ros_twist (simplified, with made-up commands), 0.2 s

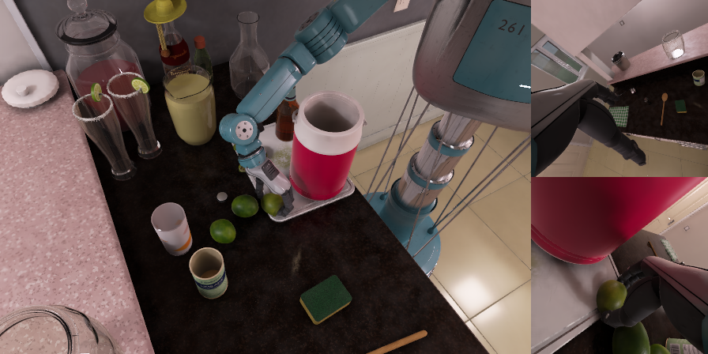R 467 -399 25, 10 -3 -99, 21 98 -1, 53, tips 15 12 124, 21 81 125, 4 80 125. L 409 -10 703, 0 0 -100, -100 0 0, 96, tips 15 12 123, 21 -106 124, 4 -106 125. Camera 924 -229 808, -54 -22 -81, -40 91 2

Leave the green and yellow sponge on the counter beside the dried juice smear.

right_twist: {linear: {x: -0.015, y: 0.027, z: 0.004}, angular: {x: 0.00, y: 0.00, z: 0.00}}
right_gripper: {position: 0.038}
right_thumb: {thumb_x: 0.000, thumb_y: 0.006, thumb_z: 0.000}
right_index: {index_x: 0.000, index_y: 0.000, index_z: 0.000}
right_middle: {middle_x: -0.006, middle_y: 0.003, middle_z: -0.001}
left_twist: {linear: {x: 0.000, y: 0.000, z: 0.000}, angular: {x: 0.00, y: 0.00, z: 0.00}}
left_gripper: {position: 0.096}
left_thumb: {thumb_x: 0.000, thumb_y: 0.000, thumb_z: 0.000}
left_index: {index_x: 0.000, index_y: 0.000, index_z: 0.000}
left_middle: {middle_x: 0.000, middle_y: 0.000, middle_z: 0.000}
